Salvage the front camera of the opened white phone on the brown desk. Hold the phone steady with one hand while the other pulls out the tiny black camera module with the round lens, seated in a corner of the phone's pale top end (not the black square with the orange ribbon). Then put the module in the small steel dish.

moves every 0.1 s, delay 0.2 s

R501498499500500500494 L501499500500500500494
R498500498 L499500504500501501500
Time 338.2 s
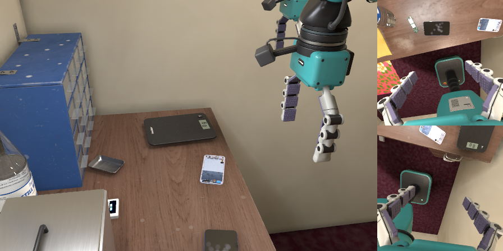C530 R568579479500600500485500599116e660471457 L549578376500600500485500599116e647476369

R492503497500501501479 L497503511501503502481
R483509494500502502500 L492508522501507505500
R472516491500504502475 L487515535502510508476
R464523489500505503500 L483523545503513510500
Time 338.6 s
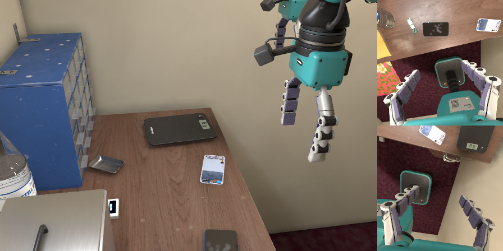C530 R566579479500600500485500599096e659471457 L548579378499600500487500599099e646476370

R460529488500506503476 L482529551504515511479
R460532488500506504500 L482534553504517512500
R461535487500506504477 L483537552504517512481
R462536488500505504500 L484539551504517513500
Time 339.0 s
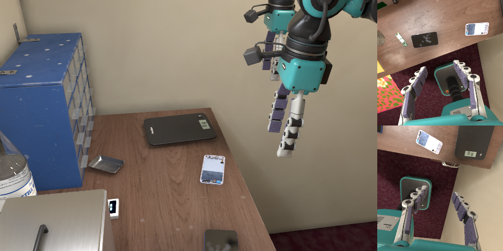C530 R555587476497600500491499600061e647472459 L543587392489599504501496600066e643478373

R463538488500505504478 L485541549504517512481
R464539489500506504500 L485543548504517513500
R466541489500506504478 L485544547504517512480
R467541489500506504500 L485545546504517513500
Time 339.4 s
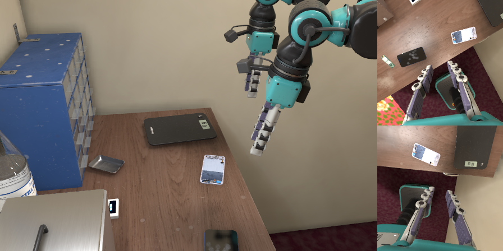C530 R542600472493600501497499600028e632477460 L537600408477597511521494598036e636482378

R468542489499506504500 L485546545504517512500
R468543489499506504500 L483546544504517512500
R469544489500506504500 L482546543504517512500
R471543490500505504500 L481544543504517512500
